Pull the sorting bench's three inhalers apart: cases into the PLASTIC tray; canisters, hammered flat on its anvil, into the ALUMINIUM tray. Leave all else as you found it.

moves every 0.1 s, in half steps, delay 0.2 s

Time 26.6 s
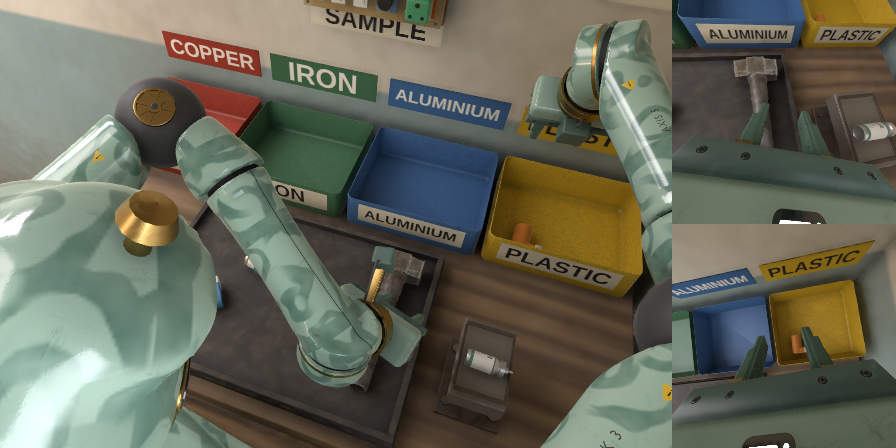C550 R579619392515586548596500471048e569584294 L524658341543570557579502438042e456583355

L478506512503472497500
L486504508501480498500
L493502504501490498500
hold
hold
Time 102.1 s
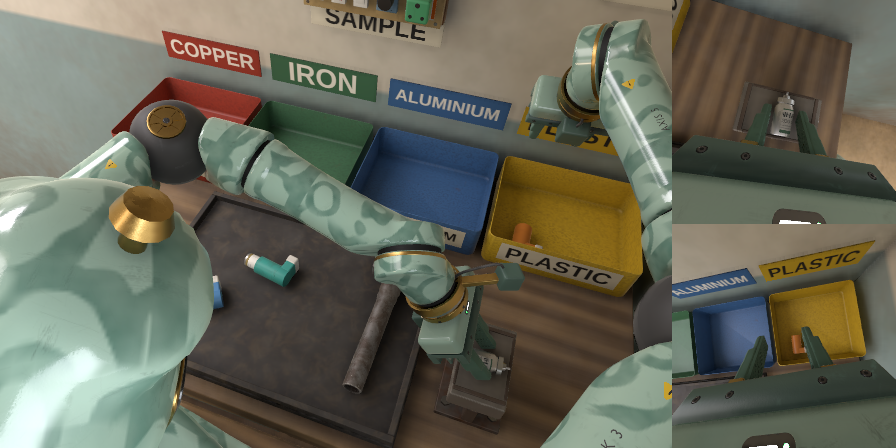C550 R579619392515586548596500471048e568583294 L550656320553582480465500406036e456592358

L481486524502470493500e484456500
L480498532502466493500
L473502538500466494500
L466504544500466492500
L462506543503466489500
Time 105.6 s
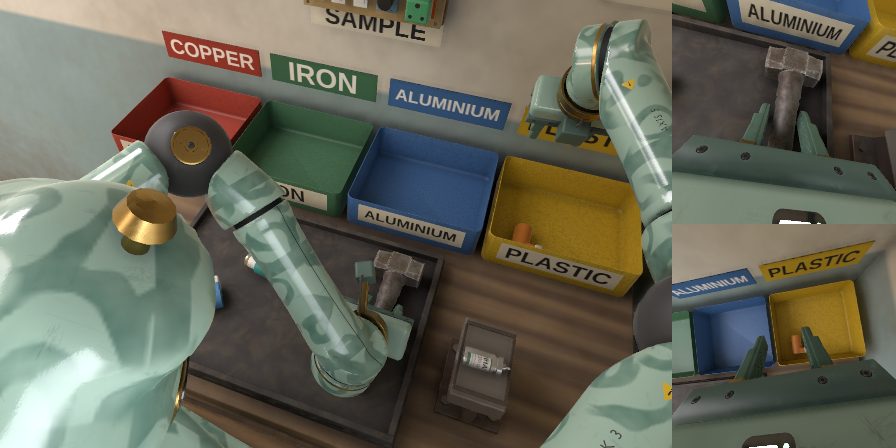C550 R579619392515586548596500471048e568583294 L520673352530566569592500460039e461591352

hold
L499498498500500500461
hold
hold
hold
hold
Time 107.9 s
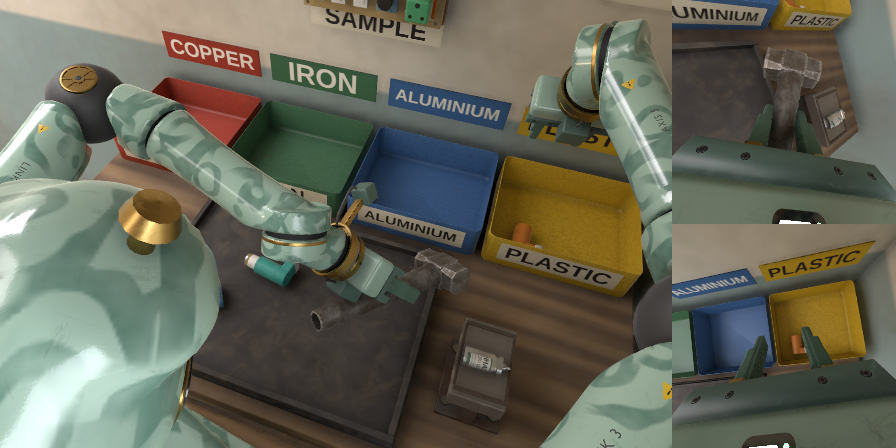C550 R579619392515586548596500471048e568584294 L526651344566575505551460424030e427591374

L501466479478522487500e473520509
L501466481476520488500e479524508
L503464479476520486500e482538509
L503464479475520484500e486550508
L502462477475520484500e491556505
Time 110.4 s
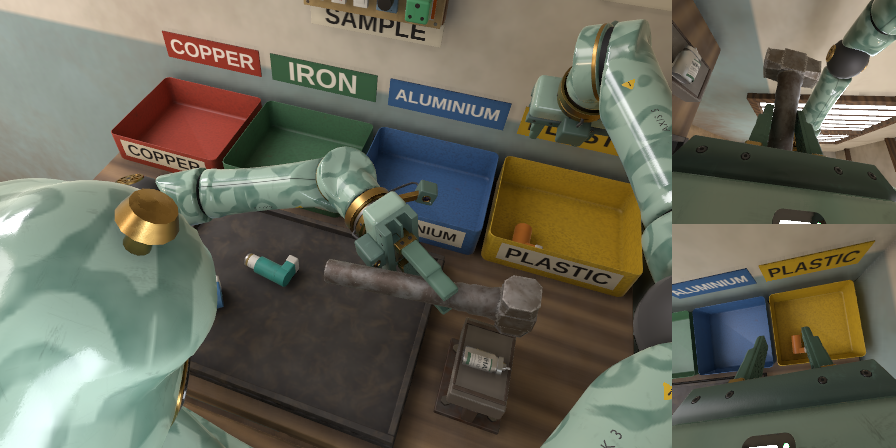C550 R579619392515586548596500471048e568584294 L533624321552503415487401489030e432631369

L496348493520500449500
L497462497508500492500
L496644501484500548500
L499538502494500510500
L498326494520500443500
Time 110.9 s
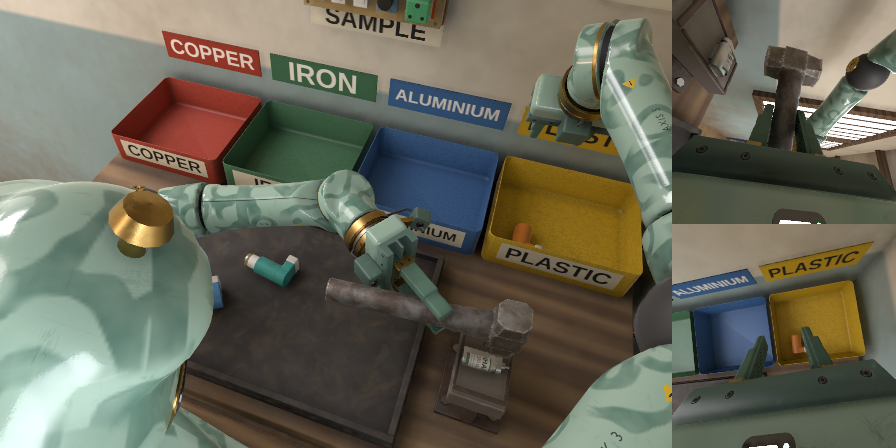C550 R579619392515586549596500471048e568583294 L533639321552507415503400494030e431635368

L495324489521500447500
L491426490508502477500
hold
hold
hold
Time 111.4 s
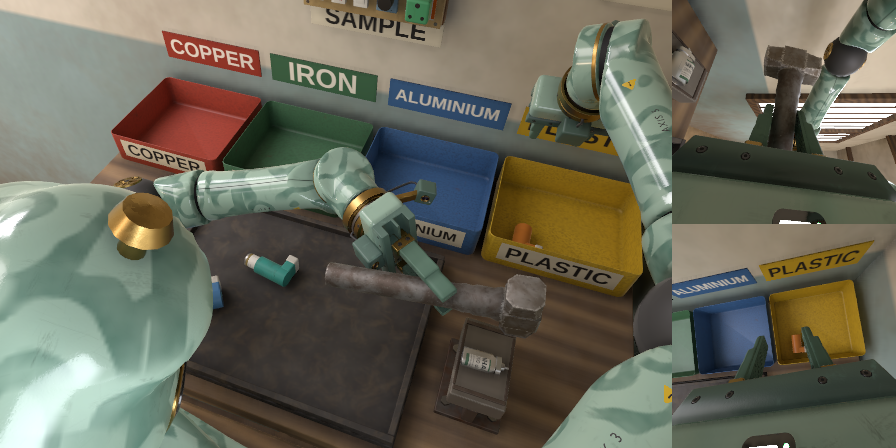C550 R579619392515586548596500471048e568583294 L532619321552502415481403486030e432632369

hold
L493490496498498494500
L489510497496498501500
L495626503484498540500
L500710506474498565500
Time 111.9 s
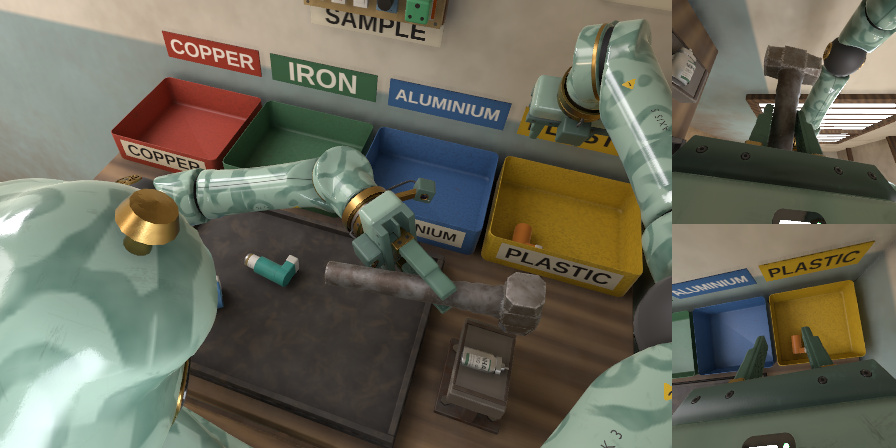C550 R579619392515586548596500471048e568583294 L532619321553502415482403486030e431632369

L500544500492500510500
L497320490519500439500e502450522
L493320488522500444500e503438526
L491424490e503476510
L498488501e502502499
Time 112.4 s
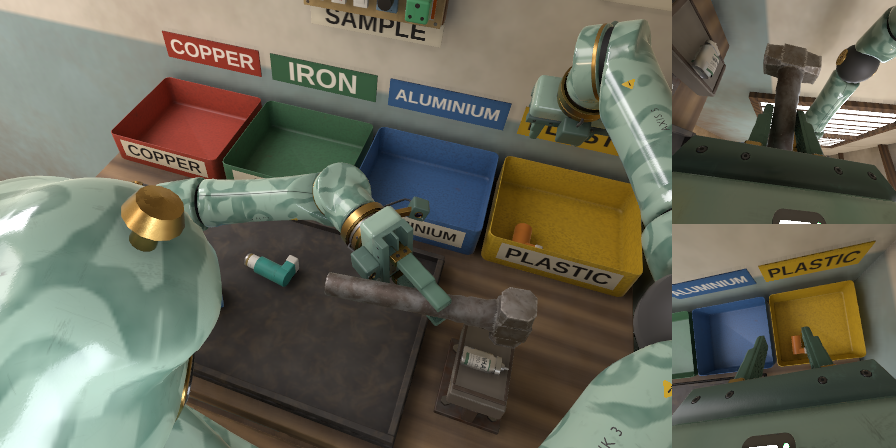C550 R580619393515586548596500471048e568584294 L532621321553501415483402488030e430635369

hold
L497492497498500494500
L497516497496502501500
L502634508482504540500
L504716514472504567500
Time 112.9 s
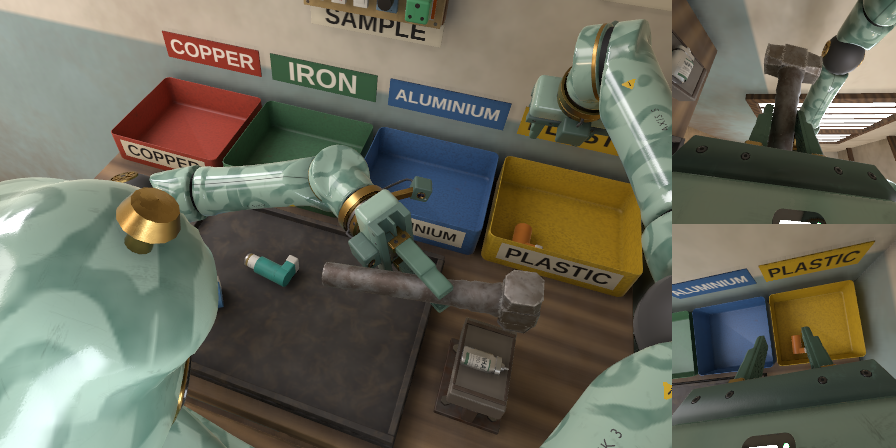C550 R579619392515586548596500471048e568584294 L531619321553502415481403486030e430631370

L499544504492504510500
L494346491517502446500
L496458493505500488500
L499646502484498548500
L501538504494498510500
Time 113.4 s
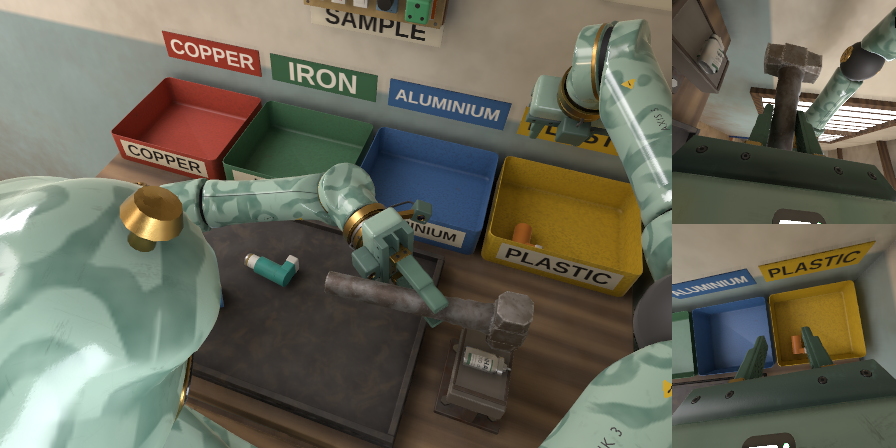C550 R579619392515586548596500471048e568584294 L531626322549502413488401491030e431635368

L498324494519500439500
L493320488520502443500
L491426490508500477500
L498492501
hold
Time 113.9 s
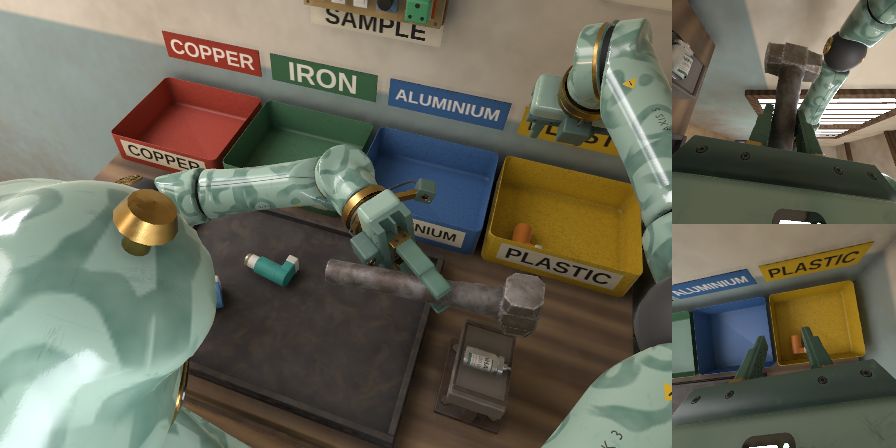C550 R579619392515586549596500471048e568583294 L531619320549501413480403487030e432632369

hold
L497492495498502494500
L501566502491502519500
L508696514474500565500
L505644511479498547500
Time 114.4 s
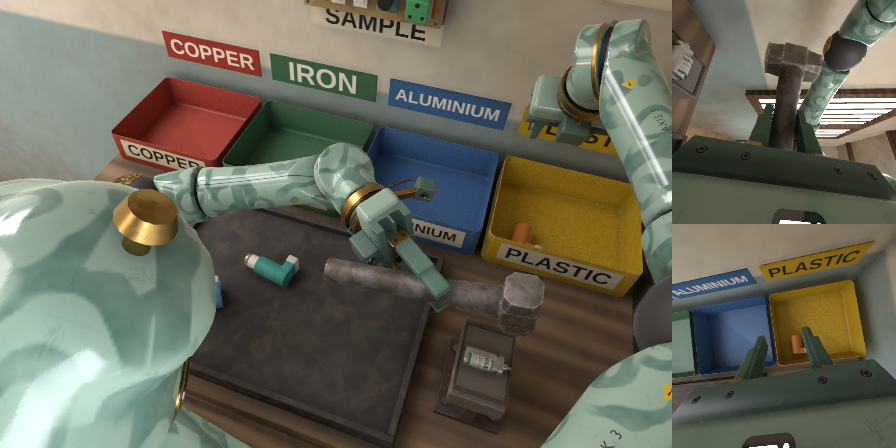C550 R579619392515586548596500471048e568583294 L531620321549502413481403487030e432631369

L498406494507500465500
L493306488525500439500
L488364487513502455500
L495468495500500485500
hold
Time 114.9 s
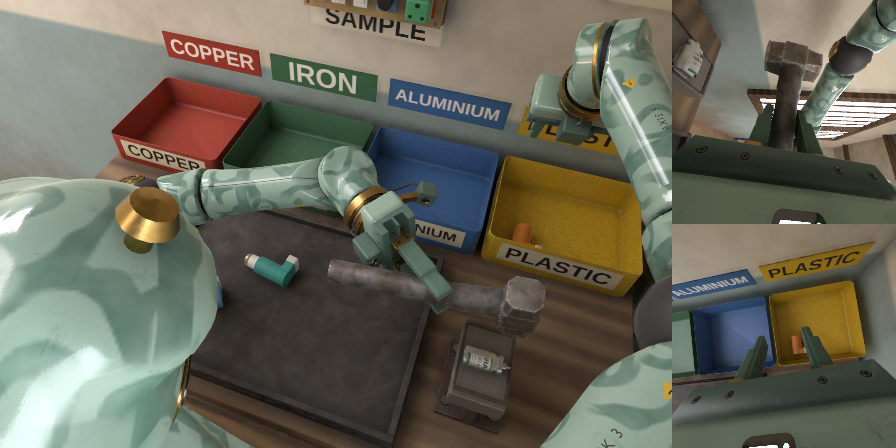C550 R579619392515586549596500471048e568583294 L531619322549502413481403487030e432632369

hold
hold
L497492497
L497490497
hold
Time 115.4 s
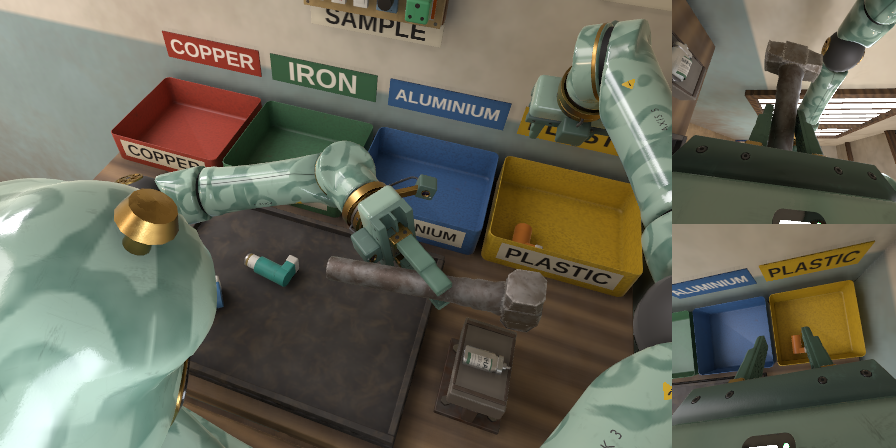C550 R579619392515586548596500471048e568583294 L531618322549501413480403487030e432631369

L497492495
hold
hold
hold
L499496504498502501500
L500520508497502511500
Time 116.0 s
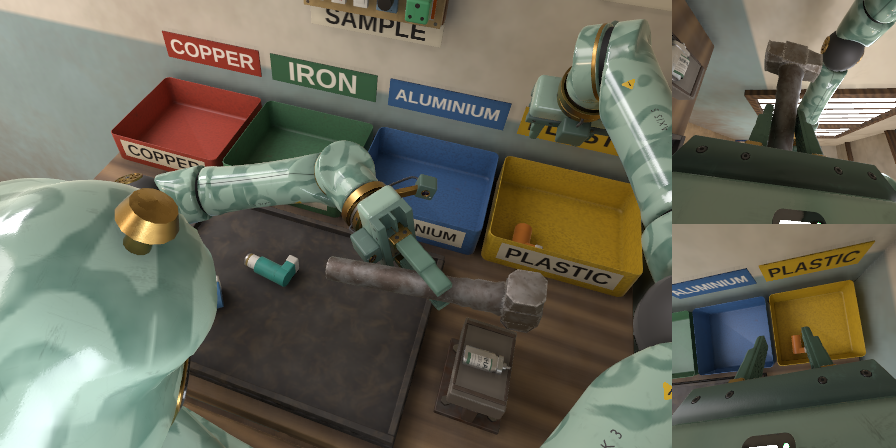C550 R579619392515586548596500471048e568583294 L531618321549501413480403487030e432631369

L503634512483498546500
L505710509473498569500
L500536500492500510500e500506500
L497348490519500447500e494450524
L496456493508500490500e497478511
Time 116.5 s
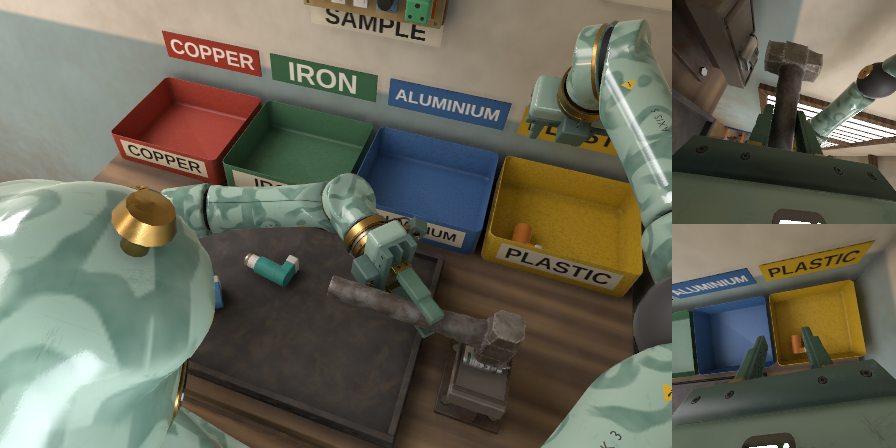C550 R579619392515586548596500471048e568584294 L531643324547507412512401498031e433637366

L496638501486498547500e506536482
L499540504496498509500e499516496
L499328496518500437500e497456519
L493322489519502441500e501448520
L489422490e502480506
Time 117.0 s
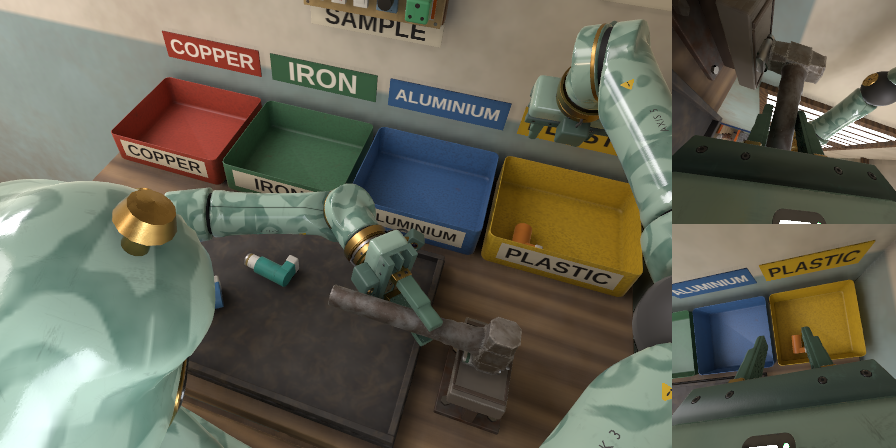C550 R579620393515586548596500471048e568584294 L532641324548506412507400497031e432635367

Le499504498
hold
hold
L497492495498500494500
L498566501490500517500
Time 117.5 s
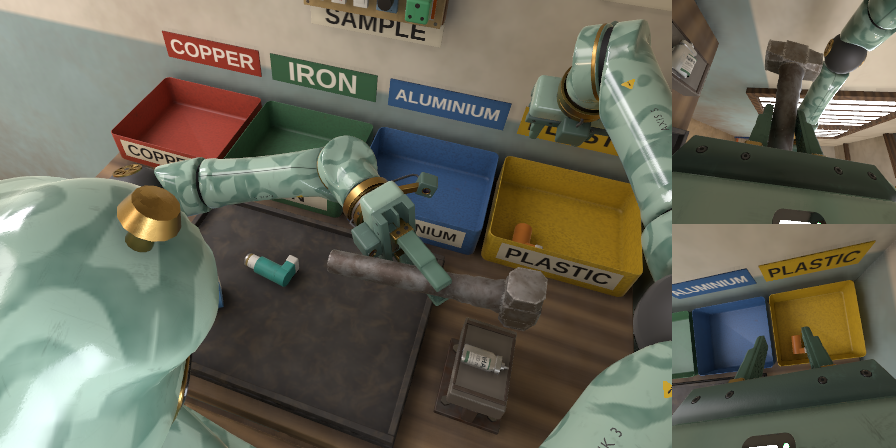C550 R579620393515586548596500471048e568583294 L531619323548503412484402487030e432628370

L500700508475500561500
L498648507480500543500
L495412495507500465500
L494382491517500462500
L495572495490500523500
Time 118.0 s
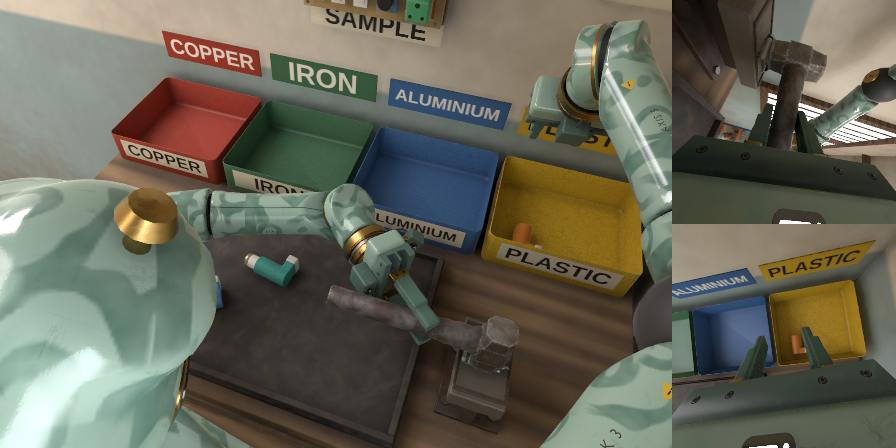C550 R579620393515586548596500471048e568584294 L531643324546504412508400500030e432637366

L501622504483498538500
L501412502506500467500
L494310491523500438500
L488370485513502455500
L495468495
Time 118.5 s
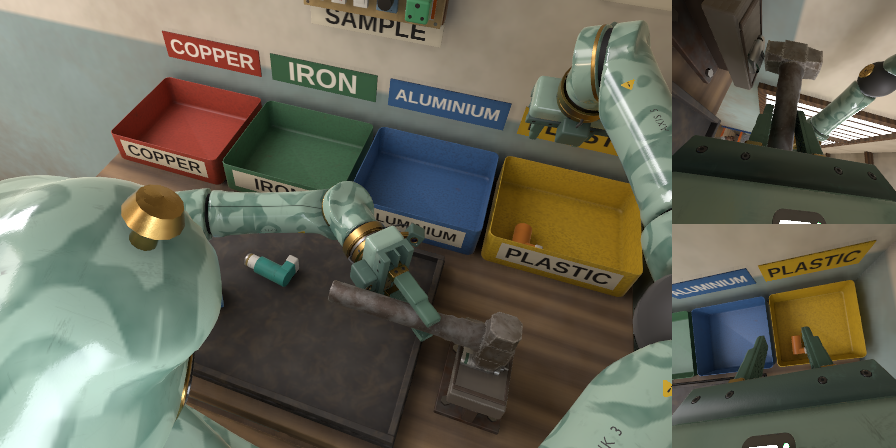C550 R580620393514587548596500471048e568584294 L531635325548504412499400494030e431634368

hold
hold
L497492495498500494500
hold
L498496499504502493500
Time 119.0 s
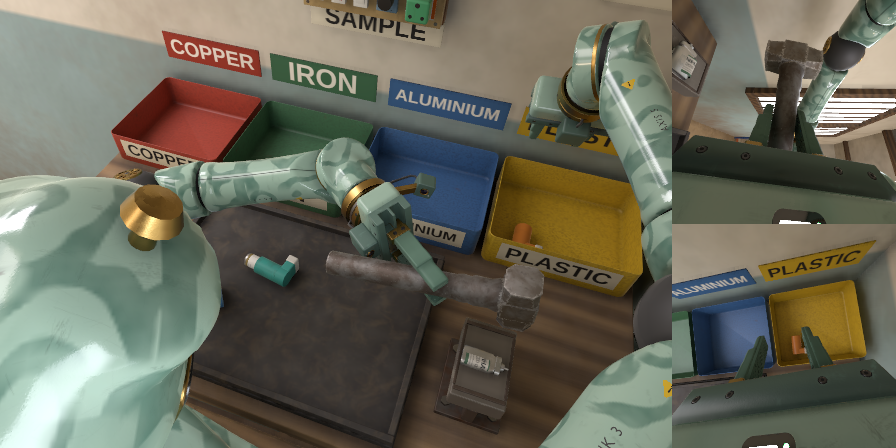C550 R579620393515586548596500471048e568584294 L530619323548502412482402488030e432630370

L496518501506504498500
L499628502489502538500
L501708504476500566500
L500542500493500512500
L498322492516500438500
